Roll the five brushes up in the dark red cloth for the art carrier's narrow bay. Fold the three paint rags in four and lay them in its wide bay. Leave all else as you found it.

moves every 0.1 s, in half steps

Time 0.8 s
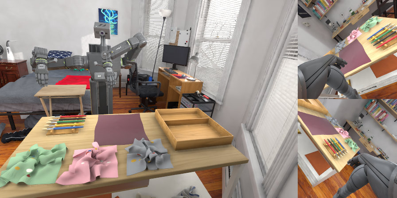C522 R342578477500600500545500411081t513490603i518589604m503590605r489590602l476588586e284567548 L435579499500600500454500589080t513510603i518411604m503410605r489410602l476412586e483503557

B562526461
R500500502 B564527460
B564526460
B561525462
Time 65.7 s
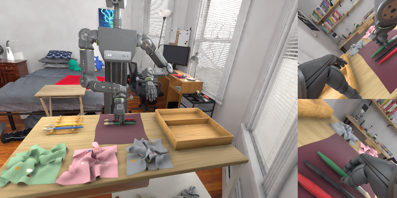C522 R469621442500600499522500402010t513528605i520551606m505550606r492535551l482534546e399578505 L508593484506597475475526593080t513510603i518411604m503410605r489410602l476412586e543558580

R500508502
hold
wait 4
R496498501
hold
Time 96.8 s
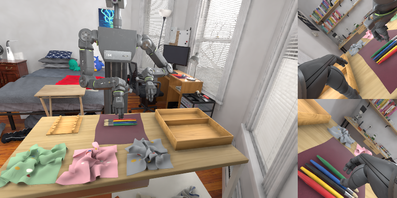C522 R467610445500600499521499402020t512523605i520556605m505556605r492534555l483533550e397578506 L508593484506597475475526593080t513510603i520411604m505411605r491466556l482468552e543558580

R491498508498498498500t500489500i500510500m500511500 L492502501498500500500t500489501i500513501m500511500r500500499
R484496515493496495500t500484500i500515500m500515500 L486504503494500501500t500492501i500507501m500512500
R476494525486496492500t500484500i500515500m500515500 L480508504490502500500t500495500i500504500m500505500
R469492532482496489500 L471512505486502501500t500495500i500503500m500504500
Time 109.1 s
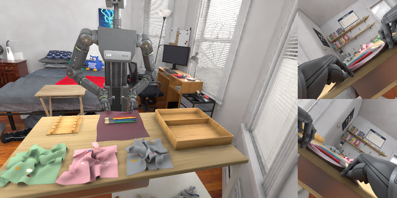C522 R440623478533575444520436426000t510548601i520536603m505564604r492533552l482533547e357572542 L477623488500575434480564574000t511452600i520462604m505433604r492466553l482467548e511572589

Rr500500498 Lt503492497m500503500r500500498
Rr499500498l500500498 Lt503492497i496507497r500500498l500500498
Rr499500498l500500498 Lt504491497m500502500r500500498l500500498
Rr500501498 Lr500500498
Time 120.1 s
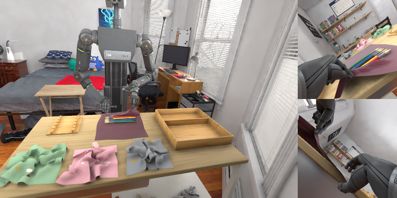C522 R437625479523542412511409460038t513513605i518564605m503563605r490562602l477565592e371578541 L479613482495588454477544587000t508450601i518461604m505437604r491464547l482465543e511572588

Rt500504500i500495500m500495500r500495500l500495500
Rt500504500i500495500m500495500r500495500l500495500
R500500500500500500500t500504500i500495500m500495500r500495500l500495500
Rt500505500i500495500m500495500r500495500l500495500
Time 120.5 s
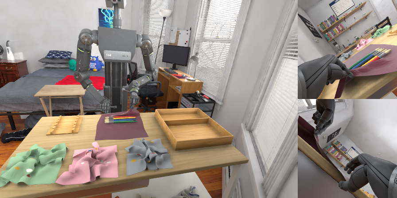C522 R437625479523540411510409461027t513518605i518558605m503557605r490556602l477559592e371578541 L479613481495588454477544587000t508450601i518461604m505437604r491464547l482465543e511572588

Rt500505500i500495500m500495500r500495500l500495500
Rt500505500i500494500m500494500r500495500l500495500
Rt500505500i500494500m500494500r500495500l500495500
Rt500505500i500494500m500494500r500495500l500495500
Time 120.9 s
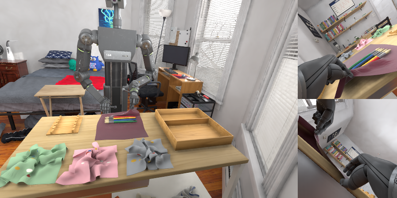C522 R437625479523541412511409461014t513523605i518551606m503550606r490550602l476552592e371578541 L479613482495588454477544587000t508450601i518461604m505437604r491464547l482465543e511572588

Rt500505500i500494500m500494500r500495500l500495500
Rt500505500i500494500m500494500r500495500l501495500
Rt500505500i500494500m500494500r500495500l501495500
Rt500505500i500494499m500494499r500495500l500495500
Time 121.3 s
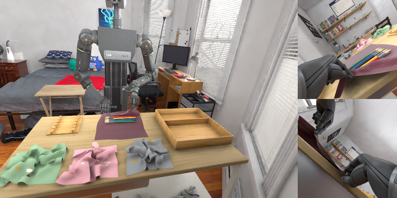C522 R437625479523541412510409461002t513529605i518545606m503543606r490543602l477546592e371578541 L479613482495588454477544587000t508450601i518461604m505437604r491464547l482465543e511572588

Rt500506500i500493498m500494499r500495500l500495500
Rt500506499r500495500l500495500
Rt500507500
Rt500506499i499499500l500497500
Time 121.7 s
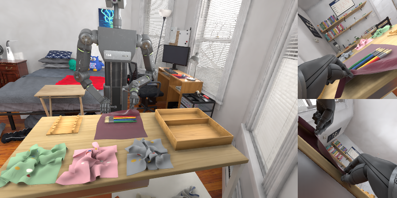C522 R437625479523541412511409461000t513531606i518542606m503540606r489538602l477541592e371578541 L479613481495588454477544587000t509450601i518461604m505437604r491464547l482465543e511572588

Rt501520492i498491496m501494497
Rt504535481i497481491m502489494
Rt506542471i497475486m502487492
Rt506541472
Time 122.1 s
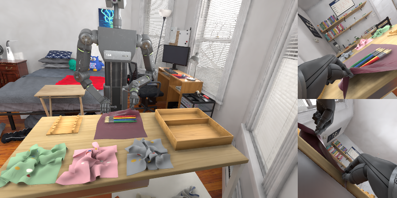C522 R437625479523541412510409461000t513537604i518542605m503538605r489538602l476539592e371578541 L479613482495588454477544587000t508450601i518461604m505438604r491464547l482465543e511572588

Ri497477487
Rt506537474
hold
Lt506491496i498508496
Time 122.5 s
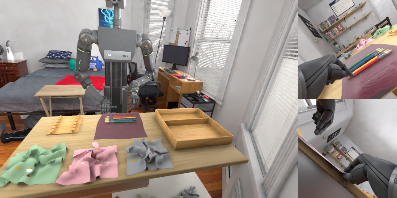C522 R437625479523541412511409461000t513538604i518542605m503538605r489538602l476539592e371578541 L479613482495588454477544587000t508450601i518461604m505438604r491464547l482465543e511572588

Lt506495496i499506497
Lt506495496i500505498
Lt505497498i502501500
Lt502513505i502489503m500495501r500503505l500501501
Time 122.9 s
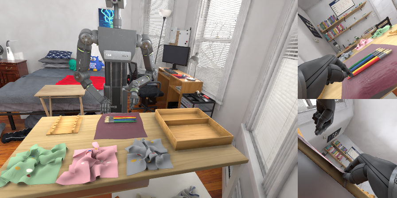C522 R437625479523541412511409461000t513538604i518542605m503538605r489538602l476539592e371578541 L479613482495588454477544587000t509450599i519460605m505438604r491464547l482465543e511572588

Lt501537509i504467504m499486502r500504526l502506514
Lt499551505i503456501m498479502r498480551l502498536
Lt503543501i499460498r496451550l497470546
Lt504527497m499486499r498442528l494445530
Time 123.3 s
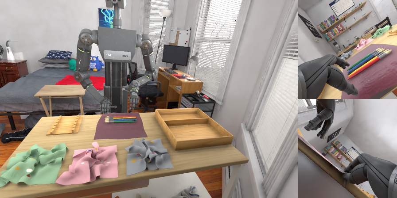C522 R437625479523541412511409461000t513538604i518542605m503538605r489538602l476539592e371578541 L479613482495588454477544587069t510499606i520418606m504417606r489437603l483453588e511572588

Lt503516497i496490497l494449507
Ll496475496
Lt500500499i499500500m500500499r501497498l499501500
L501500506498500498500t500492501i500505501m500504500r500503499l500504502
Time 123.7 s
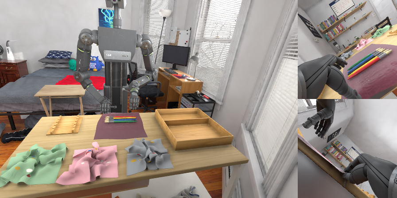C522 R437625479523541412511409461000t513538604i518542605m503538605r489538602l476539592e371578541 L479613482495588454477544587080t513508604i518413605m503412605r489412602l477420590e511572588

L501502516495500497500m500505500
L504504532489498494500t500493501i500504500m500505500r500505500l500503501
L506506546482496489500t500495500i500503499m500505500r500505500
L510508551475494486500t500496500i500503500m500505500r500505500l500503501
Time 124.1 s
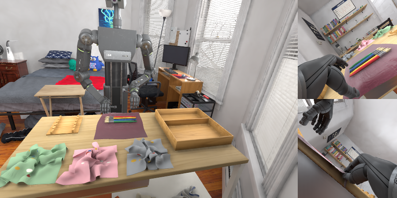C522 R437625479523541412511409461000t513538604i518542605m503538605r489538602l476539592e371578541 L480613486499585448477551583067t513499605i518420605m503418605r489418602l477423591e508570593

L509510549473494485500t500496500i500504500m500505500r500505500l500506501
L509516539472496483500t500496500i500505500m500505500r500505500l500507501
L509520527470494483500t500496500m500505500r500505500l500506500
L512528518468494482500t500496500i500504500m500505500r500505500l500505500
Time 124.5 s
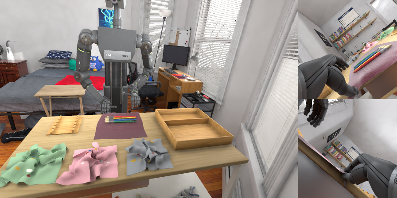C522 R437625479523540412510409461000t513538604i518542605m503538605r489538602l476539592e371578541 L482616493509576435480565573057t513494605i518425605m504424605r489424602l477431592e505567599

L510534512464492482500t500496500i500505500m500505500r500505500l500505500
L510536510464494482500t500496500i500505500m500505500r500505500l500505500
L507534507465494486500t500496500i500505500m500505500r500505500l500505500
L505530503467496488500t500496500i500505500m500505500r500505500l500505500
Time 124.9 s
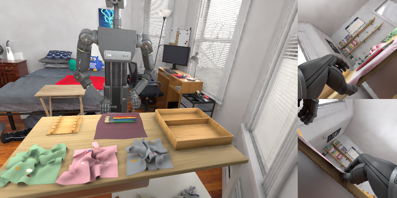C522 R437625479523541412511409461000t513538604i518542605m503538605r489538602l476539592e371578541 L484621494518560422485580558046t513490605i517431605m504431605r489430602l477437592e508570593

L504526499472496489500t500496500i500505500m500505500r500505500l500505500
L505522493474498491500t500496500i500505500m500505500r500505500l500505500
L504520489476498492500t500496500i500505500m500505500r500505500l500505500
L504516489480498493500t500496500i500505500m500505500r500505500l500505500
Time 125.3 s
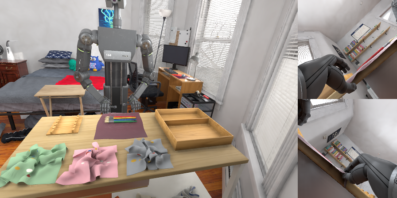C522 R437625479523541412511409461000t513538604i518542605m503538605r490538602l476539592e371578541 L485624493522546414488589544035t513485605i517437605m504437605r489436602l477444592e507574585

L502512489485498497500t500495500i500505500m500505500r500505500l500505500
L503508493491500498500t500495500i500505500m500505500r500505500l500505500
L501504496496500499500t500495500i500505500m500505500r500505500l500505500
Lt500495500i500505500m500505500r500505500l500505500
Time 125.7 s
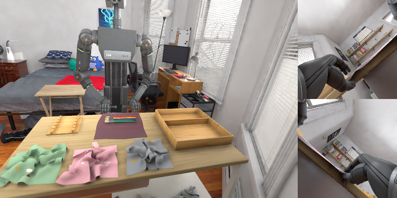C522 R437625479523541412511409461000t513538604i518542605m503538605r489538602l476539592e371578541 L485625492523541412490591539023t513480605i517443605m504443605r490443602l476450592e506576581

Lt500495500i500505500m500505500r500505500l500505500
Lt500495500i500505500m500505500r500505500l501505500
Lt500495500i500505500m500505500r500505500l501504500
Lt500494500i500506500m500505500r500505500
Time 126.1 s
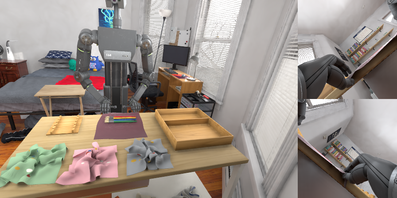C522 R437625479523541412510409461000t513538604i518542605m503538605r489538602l476539592e371578541 L485625491523541412490591539011t513474605i517449606m504449605r489449602l477455592e505576581

Lt500494500i500506500m500505500r500505500
Lt500494500i500506500m500505500r500505500l500504500
Lt500494500i500506500m500505500r500505500l500504500
Lt500494500i500508499m500505500r500505500
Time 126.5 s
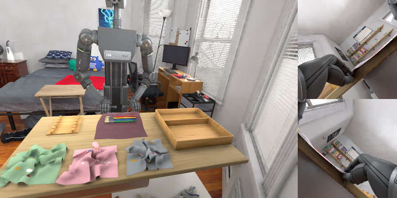C522 R437625479523540412510409461000t513538604i518542605m503538605r489538602l476539592e371578541 L485625492523541412490591539001t513468605i518453607m504455606r489455602l477459592e505576581

Lt500493500i500504499m500506500r500505500
Lt500492499m500506500r500505500
Lt500491498i500504499m500502499r500505500
Lt502474490i498516494m500508495
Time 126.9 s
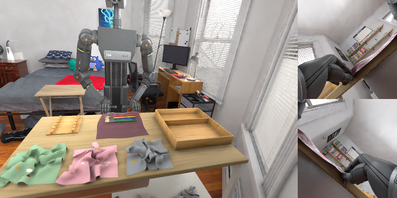C522 R437625479523541412511409461000t513538604i518542605m503538605r489538602l476539592e371578541 L485625492523541412490591539000t513466606i518455606m503456607r489461603l477460592e505576581

Lt505460479i497524489m501513493
Lt506454471i494527485m502516491
Li493524486
Li495525485
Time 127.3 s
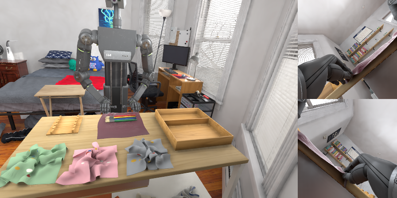C522 R437625479523540412510409461000t513538604i518542605m503538605r489538602l476539592e371578541 L485625492523540412490591539000t513460604i519456606m503460605r489462602l477460592e505576581

Lt507459472i495527485
hold
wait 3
R500494498502500502500 L504496497502500502500
R499488496506500501500 L503492495506500501500
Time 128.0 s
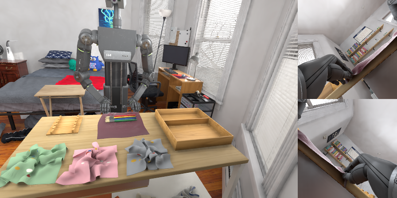C522 R437625479523541412511409461000t513538604i518542605m503538605r489538602l476539592e371578541 L485625492523541412490591539000t513459604i519455606m503460605r489462602l477460592e505576581

R499480492511500502500 L503482493511500502500
R499472492515500503500e473486521 L503474493515500503500
R500466490517500505500 L502468491517500505500
R500462488520500507500 L502466491521500506500e505480540
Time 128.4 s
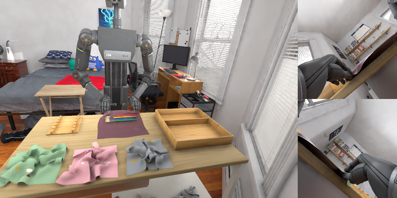C522 R437621478522548415512412454000t512538603i518542606m503538605r490538602l476539592e367576544 L485622491523548415488588546000t513459604i519455606m503461605r489462602l477460592e507574585

R499462486521500506500 L504464487523500506500
R499464482523500506500 L503464485526500507500
R500464476528500507500 L507464480528500507500
R501466471530500509500 L507466474530500509500
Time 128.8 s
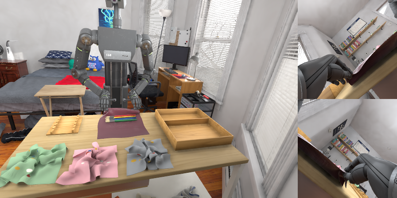C522 R437616475520559422515420443000t512539603i518542606m503538605r490538602l476539592e363574548 L486616489521560423485580558000t513459604i519455606m503461605r489462602l477460592e507571592

R502468469532500508500t506535475 L509468470532500508500t507461473
R504470467534500508500 L508470468532500508500
R505474462536500508500 L510472466534500510500e437500514
R506476458536500510500 L513474463536500510500e447508498
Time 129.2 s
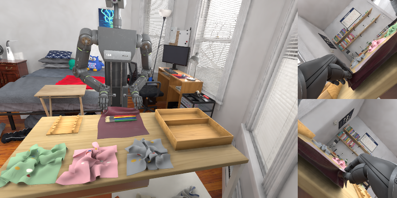C522 R437611470516574435519433428000t512540603i518543606m503538605r490538602l476539592e364572553 L487612484518575436481567572000t513458604i519454607m503461605r489462602l477460592e500570596

R508480454538500509500 L515476459538500509500
R509482451538500509500 L512480457538500509500
R511486459534498508500 L507486462534502510500
R509490470528498507500 L505492471528502507500
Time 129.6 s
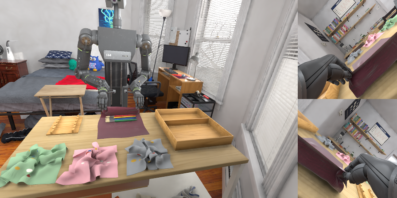C522 R438609463512587452521451416000t512540603i518543606m503538605r490538602l476539592e368575549 L490609478513587452477549584000t513457604i519454607m503463604r489462602l477460592e501573590

R505494485517498505500t506534476 L501498484517502505500
hold
R500498500
L500498502
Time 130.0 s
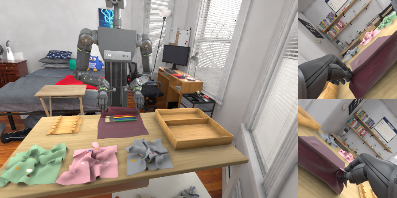C522 R439608461511590459523457413000t512540603i518543606m503538605r490538602l476539592e368577545 L490609476511591459477542587000t513457604i519454607m503463604r489462602l477460592e504575586

hold
hold
hold
R501502496504500501500 L501500496504500501500
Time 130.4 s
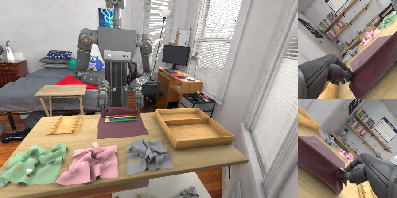C522 R439608461511591459523457413000t512540603i518543606m503538605r490538602l476539592e368577545 L490609476511591459477542587000t513457604i519454607m503463604r489462602l477460592e504575586

R502502491509500502500 L502502491508500501500
R505504481513500504500 L505504483515500503500
R505504473519500505500 L505506475519500505500
R508506466523500506500 L508506468525500505500
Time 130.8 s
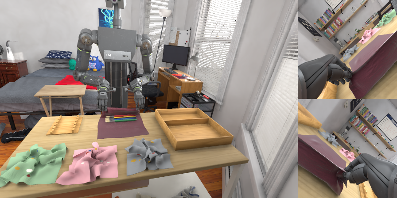C522 R439609459509593464524463410000t513541603i518544606m503538605r490538602l476539592e369578541 L490609474509593465476536590000t513457604i519454607m503463604r489462602l477460592e506576581

R508506464528500507500 L510508464528500507500
R510508464528500507500t506533476 L510508466528500507500
R508508466526500507500 L508508468526500507500
R509510470524500508500 L507508470523500506500
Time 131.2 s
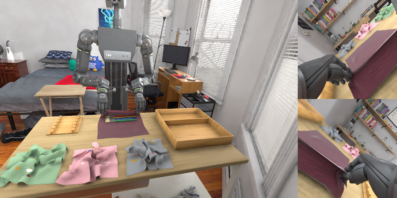C522 R441611453505598479525478406000t513541603i518544606m503538605r490538602l476539592e373580531 L492611468506598479475522594000t513457603i520454607m503463604r489462602l477460592e509579571

R507510472521500506500 L507510472523500506500
R507512472521500506500 L507512474521500506500
R505514473521500506500 L507514474521500506500
R505516475521500506500 L507514474521500506500
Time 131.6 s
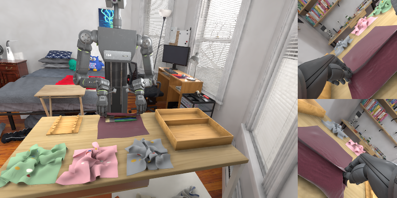C522 R442613449501600491526491404000t513541603i518544606m503538605r490538602l476539592e377581523 L493613464502600492474508596000t513457603i520454607m503463604r489462602l477460592e510580562

R506516477521500504500 L507516474521500504500
R506514479519500505500 L506514479519500505500
R505512481517500503500 L505512481517500503500
R503508485513500502500 L504508487513500504500
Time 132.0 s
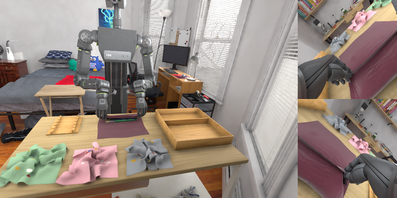C522 R443616445499600503526503403000t513541603i518544606m503538605r490538602l476539592e381581516 L494616460499600503474497597000t513457603i520454607m503463604r489462602l477460592e510580554

R502506491509500502500 L502506491
L501504496504500501500
hold
hold
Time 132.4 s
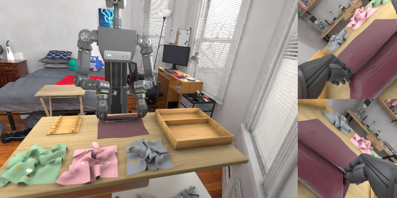C522 R443617444497600507526507404000t513541603i518544606m503538605r490538602l476539592e383580514 L494617459498600507474493596000t513457603i520454607m503463604r489462602l477460592e509580551

R498500500
hold
hold
hold
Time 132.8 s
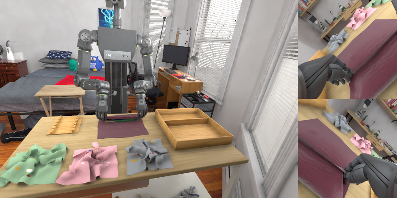C522 R443617444497600507526507404000t513541603i518544606m503538605r490538602l476539592e383580514 L494617459498600507474493596000t513457603i520454607m503463604r489462602l477460592e509580551

hold
L499498504
hold
hold
hold
